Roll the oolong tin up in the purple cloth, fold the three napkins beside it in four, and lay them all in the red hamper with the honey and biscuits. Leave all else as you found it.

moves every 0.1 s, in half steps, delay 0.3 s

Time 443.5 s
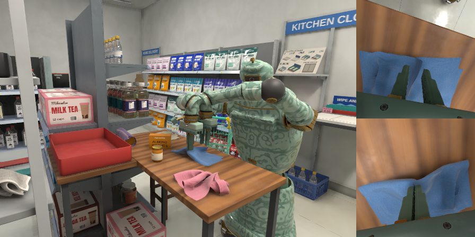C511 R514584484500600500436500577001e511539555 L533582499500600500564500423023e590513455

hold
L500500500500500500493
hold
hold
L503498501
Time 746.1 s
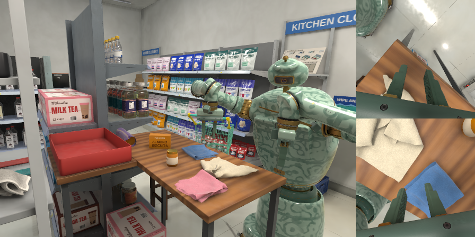C511 R534568479500600500400500508033e529519552 L591575426496600504459502409031e652541387

R527524492500504500500 L486504519499466498500
R525526492500506500500 L487504520500468500500e478492509
R522528491 L487504520500468500500e478494509
R520528492500504500500 L487504520500466500500e480492508
R517526495500504500500 L487504520500466500500
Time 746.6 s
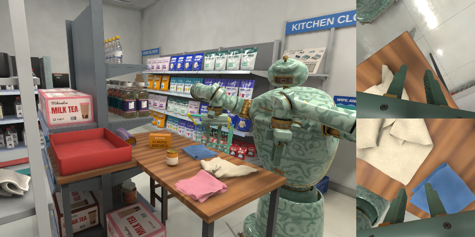C511 R540574477500600500401500511033e528522549 L587576431497600502484502401031e648538389

R516526496500506500500 L487504520500468500500
R514528497 L487502520500468500500
R512530497 L487502520499466498500
R510532498 L487504520499466498500
R507532497 L485504521500468500500
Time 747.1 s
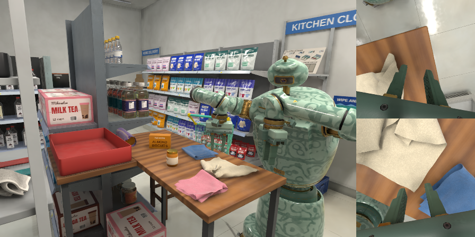C511 R545583475500600501401500516033e527527545 L583578437497600501518502402031e641535392

R507530497 L486504519500468500500
R504524500 L486504519500466500500
R503518501 L487502520500466500500
R501514502 L487502520500466500500
R500510500498502501497 L488502520500470500500e480492514
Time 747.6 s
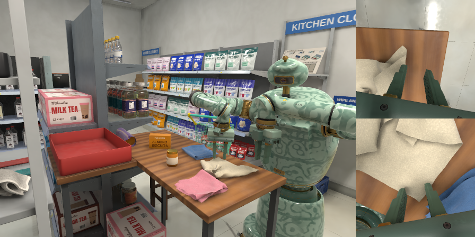C511 R547591474500600501401500516033e527531544 L579579441498600500545501411031e636531395

R500506500500502500496 L492502512500482500500
R500506500500500500500
L500500500
R501506502500500500503 L503500501500500500500
hold
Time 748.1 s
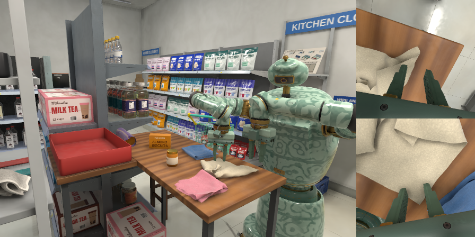C511 R547593474500600500401500517029e526533544 L576580446499600499565500424031e632528398

L500498500
hold
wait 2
L500500500500516500500
R500506500502500499495 L499500503500532500497
L499500503500538500500
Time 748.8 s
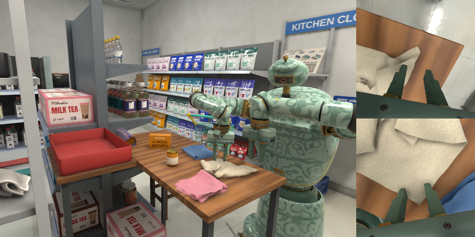C511 R547593474500600500401500517032e526533544 L576580446499600500565500424031e632528398

R501506502500500500490 L499500503499538498500
R501506502 L499500503499538498500
R501506502500500500495 L499500503498538501500
L499502503500538500500
R501506502502500499495 L499502503500538500500e493524498
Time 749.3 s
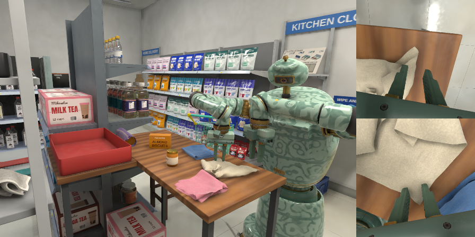C511 R547593474500600500401500517022e526533544 L576580446500600500540500408028e630531398

L500502504500538500500
R501506502500500500496 L501502504500538500500
L500500504498538501500
R501506502502500499497 L500502504497538499500
L499502503499538498500
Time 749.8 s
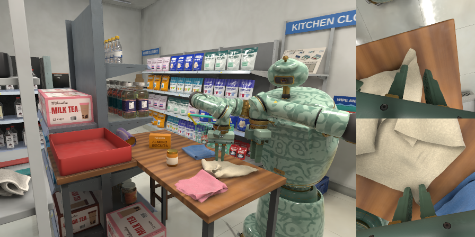C511 R547593474500600500401500517013e526533544 L576581447499600500509500400028e629536398

R499506503501500502495 L499504503500538500500
L501504504500536500500e493524503
R501506502 L500502504500536500500
L500504504499538498500
L500504504499538498500
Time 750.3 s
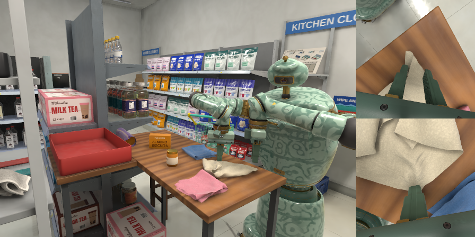C511 R547592474499600500401499516000e526533544 L576581448499600500470499405028e627541398

L500504504500538500500
L500504504500538500500
L501504504498538501500
L500504504498538501500
L500504504500538500500e493524505
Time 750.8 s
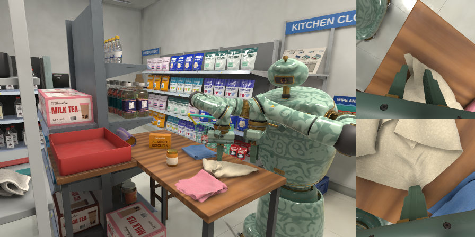C511 R547592474499600500401499517000e526533544 L575582449499600500441499419028e626545399

L500504504499538498500
L500506504499538498500e496504501
L500506504500536500497
L500504504500538500500
L500504504500536500500e499502503
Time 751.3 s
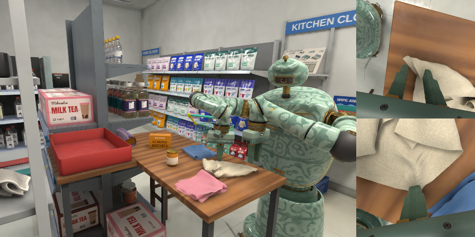C511 R547592474499600500401499517000e526533544 L575584450499600500415499448028e624549400

L500508504500532500500
L501508504498528501500
L500510506500524500500
L500512504500524500500e496508501
L500514504499524498500e500504500
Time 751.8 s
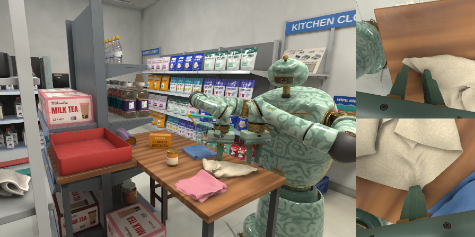C511 R547592474499600500401499517000e526532544 L575586451499600500402499478025e624552401

L500516504499524498500e499508503
L500516506500524500500e499518503
L502516506500522500500e497522503
L501508504500514500500
hold
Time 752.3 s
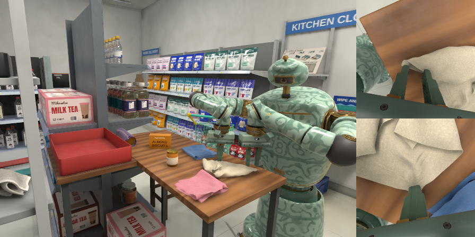C511 R547592474499600500401499517000e526532544 L575589452500600500400500499025e623553401

hold
R501494502
R501484502
R500476500
R500474500
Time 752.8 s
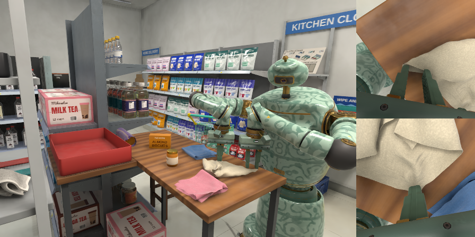C511 R547592474499600500401499517000e526533544 L576591453499600500400499510025e623556402

R501484502
L500500500
hold
hold
R496498501500498500511 L501500504500498500500
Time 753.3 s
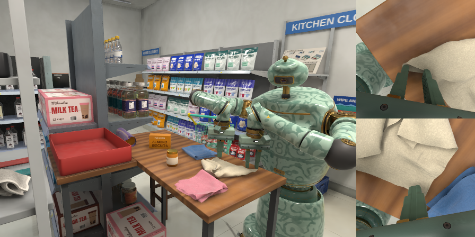C511 R547588475499600500401499517000e527530544 L575591453499600500400499510025e623556402

R492500501500496500522 L501500508500496500500
R492502501500496500500 L501498508500496500500
R494502502500496500511 L501498508500496500500
R496502501500496500500 L502500506500494500500
R498504501500496500500
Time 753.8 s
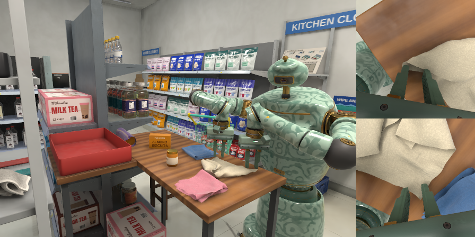C511 R545588475499600500401499514022e527530545 L575591454500600500400500507025e622556402

R499506503 L501502502
R501508502500498500500 L501504502500498500500
R501510502 L501504502
R502512499 L502504499
R502512499 L500504496
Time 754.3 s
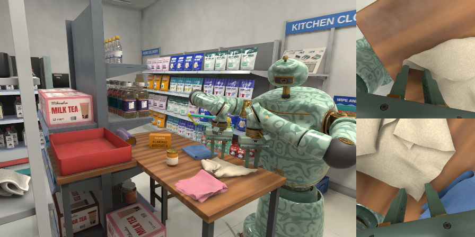C511 R544589475500600500401500512033e526530545 L575591455500600500400500505025e622556402

R500510500 L501500491
R501508502 L500498489
R501506502 L501498491
L500502496
L499504498
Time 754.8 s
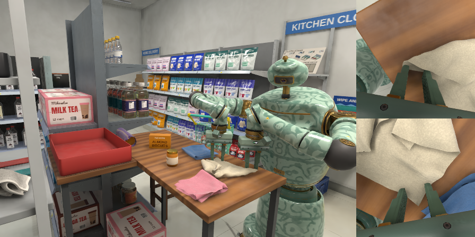C511 R544592475500600500401500511033e526532545 L575592453500600500400500504025e623557402

L500506500
L501508502
hold
L502508499500500500500
hold
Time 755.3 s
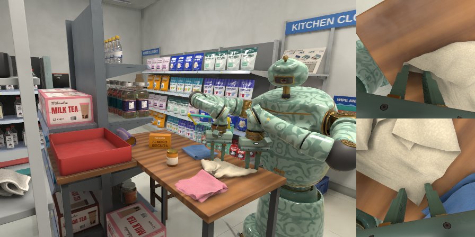C511 R544592475500600500401500511033e526532545 L575593452499600500400499504025e624557401

hold
R501506502502500499495 L502508499499500498497
hold
hold
hold
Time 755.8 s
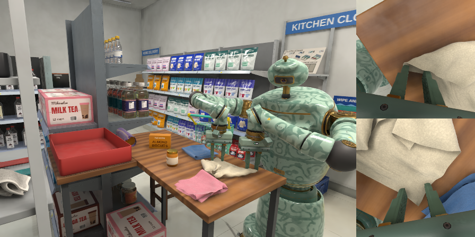C511 R544592475500600500401500511033e526533545 L575593452498600499400498504025e624557401

R500506500500500500494 L501508502502500499497
L501506502502500499497
R499504503500500500495 L502506499501500497495
hold
hold
R500504500503500501495 L502506499499500498495
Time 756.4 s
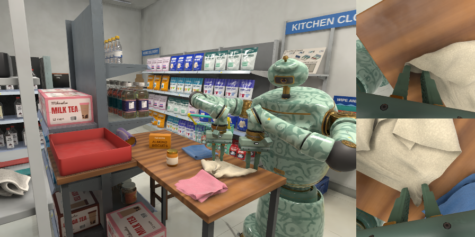C511 R545593475500600500401500511023e526533545 L575593452498600500400498504020e624558401

hold
hold
hold
R499506503500500500495 L502506499500500500497
hold
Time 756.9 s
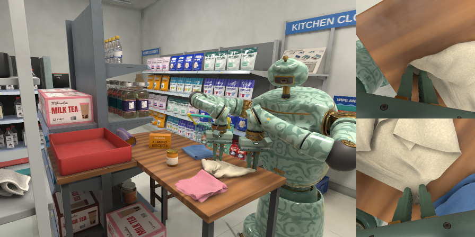C511 R545592475500600500401500511014e526532544 L575593452499600500400499505011e624557401

hold
hold
R500504500502500499497 L502506499499500498497
hold
R500504500500500500505 L500506500500500500507
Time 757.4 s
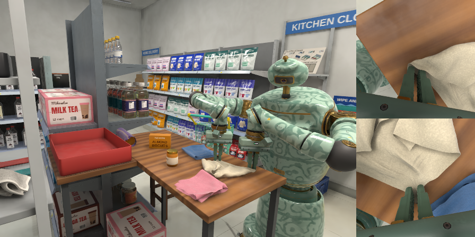C511 R545592475500600500401500511008e526533545 L575593452499600500400499505007e624557401

hold
hold
hold
R501504502500500500495 L503506501500500500495
hold
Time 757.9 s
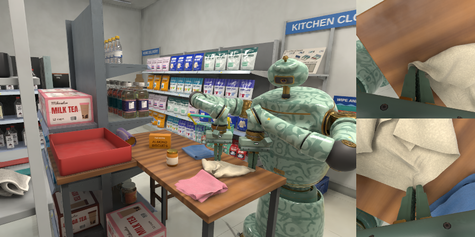C511 R545592475500600500401500511004e526533545 L575593452499600499400499505003e624557401

hold
L500506500
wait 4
R500496500 L500496506
R503488501 L500486511
R504478500 L502478510
R506472500501500502500 L506474509502498499510
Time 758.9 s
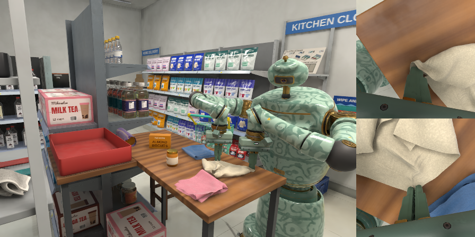C511 R545592475500600500401500511002e526532545 L575593452499600499400499505000e623557401

R506472498501496502500 L510476503507492502508
R506470498499492503500 L511476496510486504508e522504485
R508468499499492503500 L516476487514484507500e532508479
R508464499499492503500 L522474480516482507505e543504472
R507462497498490505500 L528474474516482507500e552502469
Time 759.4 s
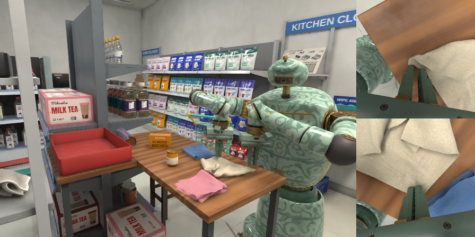C511 R545586475499600500400499509002e527528545 L576587454498600503400498500006e625553400

R507460497498490505500 L532474468513482506506e557504469
R510460498499492503500 L535476464513484506500e563506469
R509458496499492503500 L535478463515484505505
R509458496499490503500 L535482463516482507500
R510458498497490503500 L535484463514482507505
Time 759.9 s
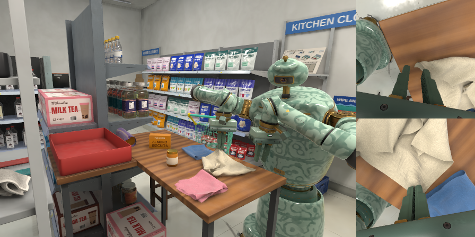C511 R547578474496600498400496501002e529523544 L582581448491599514401493485021e635554394

R510458498497490503500 L532488466513482506500
R512456497500490504500 L529492471515484505500
R514454497500486506500 L529496476515488505500
R516452496500480506500 L530500477517490504500
R518450497500478506500 L531502481517492504500
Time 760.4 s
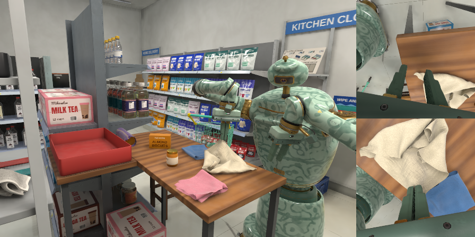C511 R550566473494600495400493493002e531516545 L591576438481595524406490468031e654556387

R520446496500476506500 L533504480517492504500
R522442496498476507500 L533504480515492505500
R525440497498478507500 L534506482517492506500e570516509
R527440498500478506500 L535506484517492506500
R528444495500478506500 L533508485517492504500
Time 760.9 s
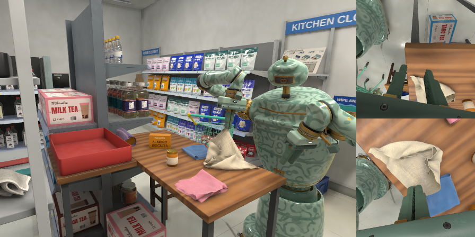C511 R554553472489599494404488475002e537507543 L599576432474590536410491457031e672560386

R529448497501478508500 L529506486517492504500
R529452497501476508500 L525506488517492504500
R530458499500476506500 L522504491515492505500
R528464500498478507500 L519504493517492506500
R526474500498478507500 L513502495517492506500
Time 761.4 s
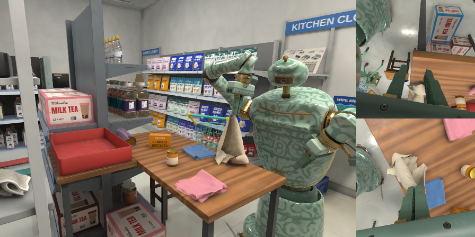C511 R561538471484598491412482456002e544498542 L607578427467581548414494449031e692561389

R529484502500476506500 L507500497515492505500
R527492504502476506500e504498494
R526498505503474507500e498506490 L503498501503498501500
R526500507505474507500e500504489
R527500509505474507500
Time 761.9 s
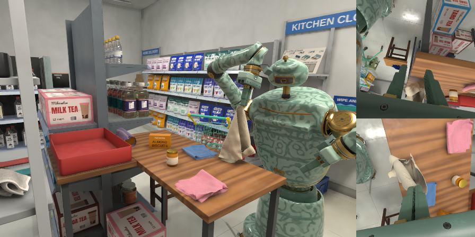C511 R569529471480597486427476436002e550492541 L612579425459571557419499442031e706554393

R527502509505472507500
R527504509505472507500
R528506510505474507500
R530508510505474507500
R530512512505474507500
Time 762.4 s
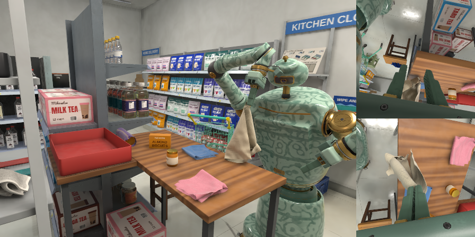C511 R576530472477596485447475419002e551492540 L612579425458571557419499442031e706553393

R527514513502474506500
R516510509501484504500
hold
hold
hold
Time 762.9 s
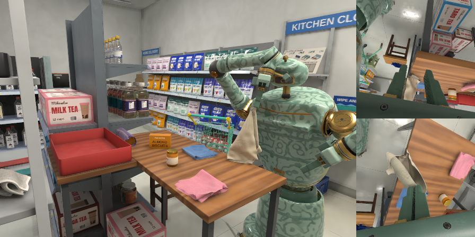C511 R584533475475595482469475408002e551492539 L612579425458571557419499442031e706553393

hold
hold
hold
hold
hold
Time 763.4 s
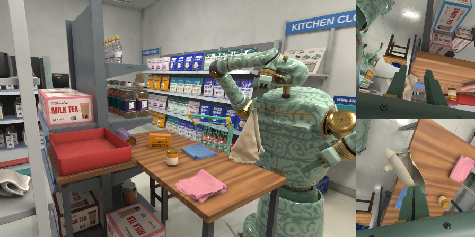C511 R584533475475595482470475408002e552492539 L612579425458571557419499442031e706553393

hold
hold
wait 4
R505516496500498500500
R509534490502496499500
R509540486502494499500
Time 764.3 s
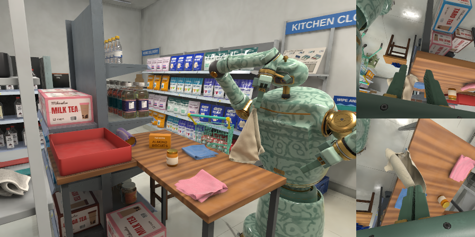C511 R584533475475595482470475408002e552492539 L612579425458571557419499442031e706553393

R507538486502494499500
R506538487502496499500 L500500500497498497500
R502538484502496499500 L500500500493496492500
R494538479502496499500 L500500500491496488500
R486536475503496497500 L498500501489494489500
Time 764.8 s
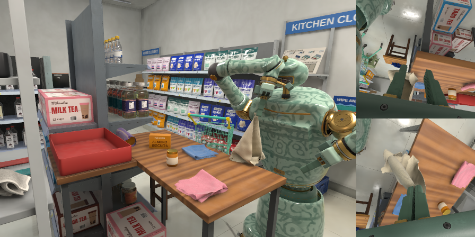C511 R586542472476596483473477407002e550495535 L612579425458571557419499441031e706553393

R474534467503496497500 L496500500489494489500
R465534460503496497500 L494498500489494489500
R460532458503498497500 L494496502489494489500
R458530459503498497500 L493496503490494491500
R458526461501498497500 L491496504490496491500
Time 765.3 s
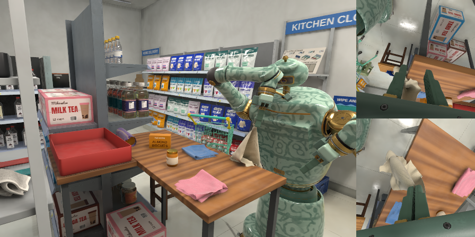C511 R580553463479597485476480405002e547502528 L611579424464580547422502437031e699558391

R457526463501498497500 L491496504489496489500
R456526466501500497500 L489494504491494488500
R456524464501500497500 L487492505491494488500
R456522464501500497500 L485492506490494491500
R456520464503500497500 L485492506490494491500
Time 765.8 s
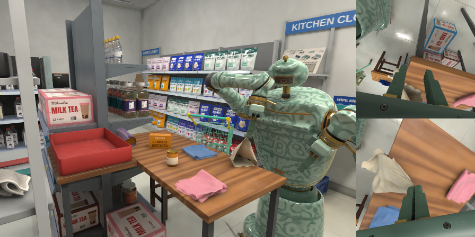C511 R569560453482598488477484404002e545508524 L609579425469587538425503434031e691560388

R456518466503500497500 L485492506489496489500
R454516466501500497500 L483490507489496489500
R455514468 L482490509490494491500
R455514468 L480488510490494491500
R457512468 L480488508489494489500
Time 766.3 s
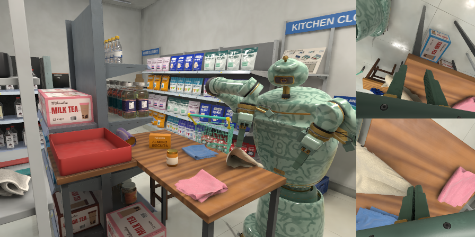C511 R556567443486599491476487404002e545515518 L604577427477593528429504429031e676557385

R457512468 L480488508489494489500
R458508469 L478488509490494491500
R458508469 L476486510490494491500
R458508469 L477484511490496491500
R460506471 L478486511490496491500
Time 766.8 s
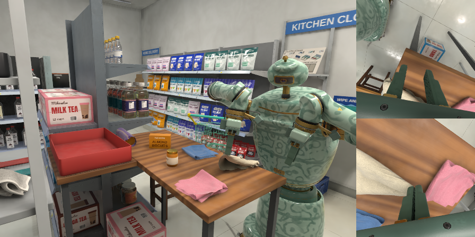C511 R544571434486599491476487404002e548519512 L598574429485597517434503425031e662551385

R476502482 L486492508493496494500
hold
hold
L502498499
hold
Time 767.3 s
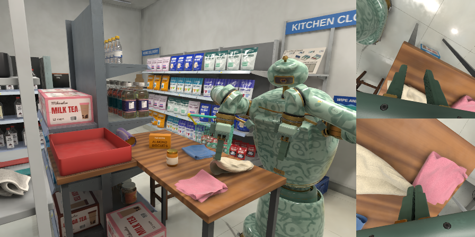C511 R536572428486599490476487404002e552523506 L593571431491599510437503423031e653544387

hold
L487502516499490498500
L473504530499482496500
L467504537499478496500
L467506537499476498500
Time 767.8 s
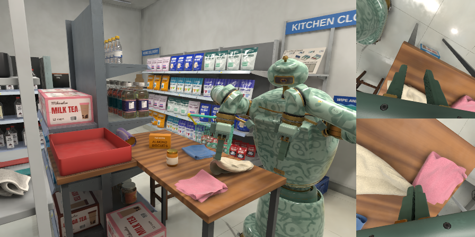C511 R536572428486598490476487404002e552523506 L593571431491599510437502422031e654545387

L466506535499476498500e452492519
L466504535499478496500e452494519
L466504535499478496500
L468506534499476498500
L468506534499476498500
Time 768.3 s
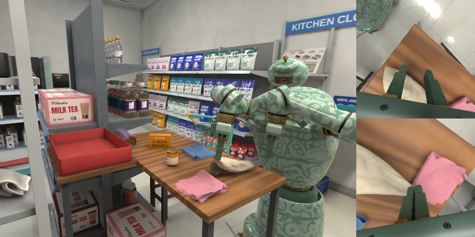C511 R536572429486598490476487404002e552523506 L583573441494600507457504410031e639541392

L470504533499478498500
L481502523499488498500
L495500509500496500500
hold
hold
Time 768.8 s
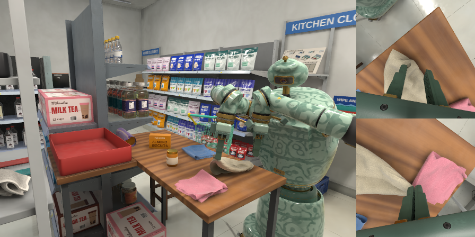C511 R536572429486598490476487404002e552523506 L575575449495600505475504403031e630538397

R506486509500502500500 L522496479501510502500
R510474515500506500500 L543492457501520504500
R516466519499508498500 L554490451502524506500
R518464523499508498500 L550490452501524504500e563522469
R519462527499508498500 L543492457501524504500
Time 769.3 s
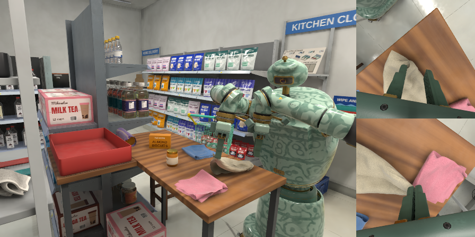C511 R536571430485598490475487404002e552523506 L578575447495600506471504404031e631538396

R522460528499510498500 L540494460501524504500
R527454530499516498500 L539496463501524504500
R530446531497522499500 L534496467503522503500
R534440536497526497500 L530498473505518507500
R538434541497528497500 L529498476508516510500
